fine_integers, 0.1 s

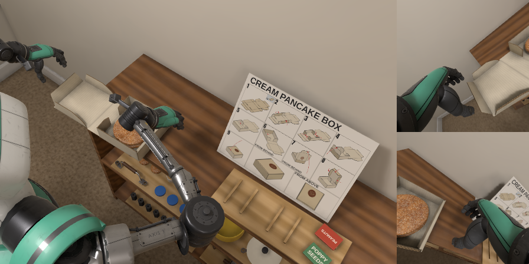R 521 -43 897, 1 0 -100, 100 -7 1, 69, tips 15 5 124, 21 88 125, 4 89 125, -13 89 122, -27 89 109. L 478 420 899, 8 -1 -100, -100 3 -8, 74, tips 15 -2 125, 21 -91 125, 4 -91 125, -13 -92 122, -28 -94 108. Base. Camera 13 -578 1948, 45 35 -82, 61 -79 0
52143,-4322,89749,22952,21383,91,6894,1464,459,12406,2119,8833,12519,400,8873,12520,-1284,8887,12193,-2728,8926,10917,47768,42035,89883,-21547,22159,-941,7382,1494,-241,12470,2108,-9125,12524,407,-9121,12488,-1263,-9213,12159,-2796,-9352,10762,0,0,0

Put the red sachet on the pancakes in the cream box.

52653,-9596,89293,23127,21222,-38,6873,1500,448,12405,2123,8836,12517,400,8863,12492,-1282,8903,12193,-2803,9051,10911,47757,42006,89840,-21546,22158,-926,7414,1473,-289,12469,2106,-9140,12523,409,-9135,12490,-1261,-9227,12158,-2785,-9374,10802,-1,1,0
